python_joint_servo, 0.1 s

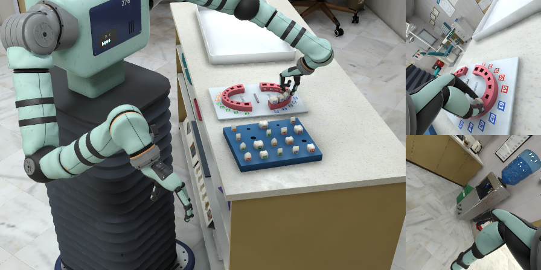R joints 20 23 1 116 57 -116 52, 476 -277 206, -1 0 -100, 100 0 -1, 81, tips 13 -10 103, 18 89 104, 3 90 105. L joints 36 61 -51 46 127 -124 -139, 324 559 48, 0 -1 -100, 98 20 -1, 5, tips 13 -26 105, 13 -51 106, 6 -37 55. Torso joints 319. Base. Camera 1051 -946 999, -49 66 -57, 81 59 0
right.servo_j([0.348, 0.400, 0.018, 2.024, 0.999, -2.016, 0.911])
right.gripper.move(0.081)
right.move_thumb(0.013, -0.010, 0.103)
right.move_index(0.018, 0.089, 0.104)
right.move_middle(0.003, 0.090, 0.105)
left.servo_j([0.623, 1.068, -0.888, 0.796, 2.217, -2.167, -2.430])
left.gripper.move(0.005)
left.move_thumb(0.013, -0.026, 0.105)
left.move_index(0.013, -0.051, 0.106)
left.move_middle(0.006, -0.037, 0.055)
torso.move(0.319)
base.move(0.000, 0.000, 0.000)

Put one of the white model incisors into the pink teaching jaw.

left.servo_j([0.621, 1.078, -0.888, 0.815, 2.224, -2.172, -2.417])
left.gripper.move(0.008)
left.move_thumb(0.013, -0.024, 0.105)
left.move_index(0.013, -0.052, 0.105)
left.move_middle(0.006, -0.037, 0.056)
